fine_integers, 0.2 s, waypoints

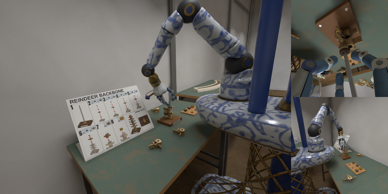R 383 154 908, -8 -50 -86, 60 -71 36, 39, tips 0 -12 147, 28 18 148, -32 19 147. Base. Camera -177 741 1168, 78 -57 -26, -61 -79 -8
38271,15447,90772,25167,8200,-3231,3935,0,-1243,14655,2816,1842,14810,-3183,1874,14692,0,0,0

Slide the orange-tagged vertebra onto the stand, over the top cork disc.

37023,17537,95346,25155,8193,-3267,6408,0,-3543,14655,3716,2242,14710,-4283,2474,14692,-9,11,1
